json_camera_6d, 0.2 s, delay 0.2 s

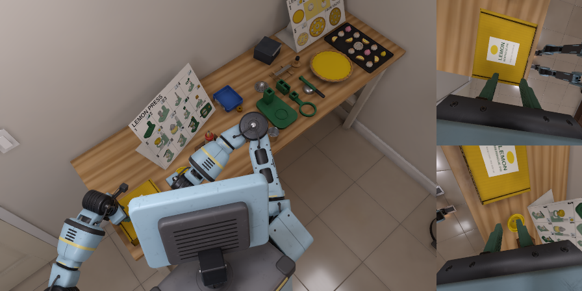R -170 172 1339, -26 16 95, -58 -81 -2, 30. L -358 262 1286, 18 36 91, 63 67 -39, 45. Base. Camera 1451, -1 -49 -87
{"right": {"position": [-0.170, 0.172, 1.339], "rotation": [-0.771, 0.558, -0.306, -0.580, -0.814, -0.025], "gripper": 0.030}, "left": {"position": [-0.358, 0.262, 1.286], "rotation": [0.754, -0.647, 0.111, 0.632, 0.670, -0.389], "gripper": 0.045}, "base": [0.000, 0.000, 0.000]}

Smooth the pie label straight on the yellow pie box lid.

{"right": {"position": [-0.170, 0.172, 1.338], "rotation": [-0.771, 0.560, -0.302, -0.583, -0.812, -0.018], "gripper": 0.030}, "left": {"position": [-0.372, 0.259, 1.259], "rotation": [0.755, -0.646, 0.113, 0.631, 0.669, -0.392], "gripper": 0.045}, "base": [0.000, 0.000, 0.000]}
